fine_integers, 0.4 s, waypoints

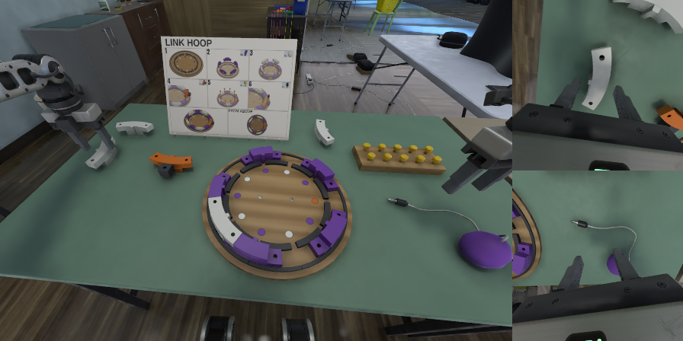R 360 -391 132, 0 -1 -100, 15 -99 1, 54. L 546 481 53, 0 0 -100, 10 -99 0, 60. Base. Head 2 47. Camera 119 2 418, 68 2 -73, 3 -100 0
36005,-39052,13213,31269,2320,52,5389,54632,48104,5313,-31347,-1576,46,5990,0,0,0,297,8214

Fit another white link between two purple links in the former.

36014,-39059,13197,31267,2321,45,5389,54729,48042,2459,-31313,-1553,-60,2613,-20,1,3,282,8212
